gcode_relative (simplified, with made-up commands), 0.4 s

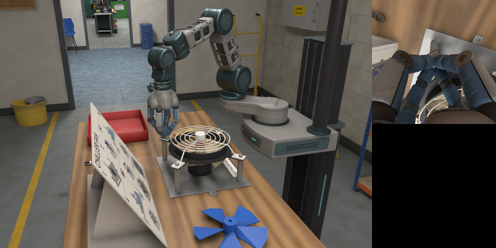R 534 91 125, 0 -1 -100, -89 46 0, 4, tips 0 -12 157, 12 0 157, 0 12 158, -12 0 157. Base. Camera 723 1159 597, -23 -90 -38, -97 25 -1

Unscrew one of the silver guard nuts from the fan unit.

G91 G1 X-0.3 Y0.2 Z-0.1 A0.1 B-0.2 C-47.7 S5.4
M100 (thumb) 0.0 -1.6 0.1
M100 (index) 0.9 0.0 0.7
M100 (middle) 0.0 2.9 1.0
M100 (ring) -1.1 0.0 1.1
